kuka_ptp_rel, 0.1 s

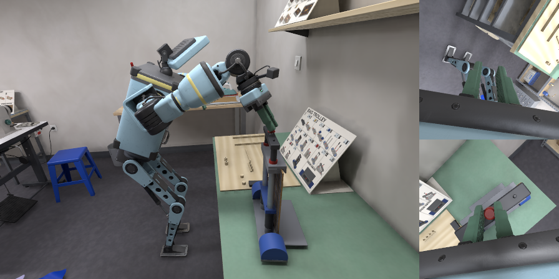R joints 141 77 -87 79 74 -91 -151, 518 -643 1168, 45 -27 -85, -52 -86 0, 17. L joints 90 115 -83 120 -51 60 10, 292 457 934, 20 -55 -81, 29 -76 58, 23. Torso joints 418. Base. Camera 337 -1248 1403, -1 91 -40, 100 -2 -7

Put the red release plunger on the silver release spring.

R: PTP_REL {A1 2.21, A2 0.24, A3 -2.99, A4 0.21, A5 0.76, A6 0.73, A7 0.18}
R: GRIP(0.4)
L: PTP_REL {A1 0.05, A2 0.10, A3 0.07, A4 0.07, A5 0.04, A6 0.05, A7 0.01}
